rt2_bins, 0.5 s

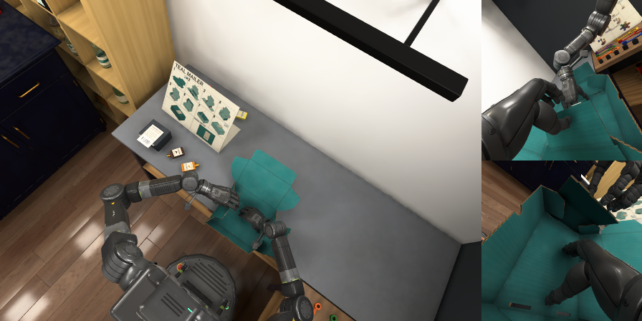R 450 -4 16, 1 2 -100, 11 99 2, 96, tips 15 -12 123, 21 106 124, 4 106 125, -12 107 121, -28 103 103. L 424 103 144, 15 -47 -87, -27 82 -50, 37, tips 15 -23 124, 21 -74 125, 4 -76 125, -12 -72 122, -28 -74 109. Base. Camera 147 -43 1374, 36 18 -91, 61 -79 8

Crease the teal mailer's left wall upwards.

0 128 128 128 128 128 128 0 128 130 128 128 128 128 128 128 128 128 128 128 128 128 128 128 117 100 157 137 128 202 128 121 127 128 132 127 128 133 127 128 130 128 128 130 128 128 128 128
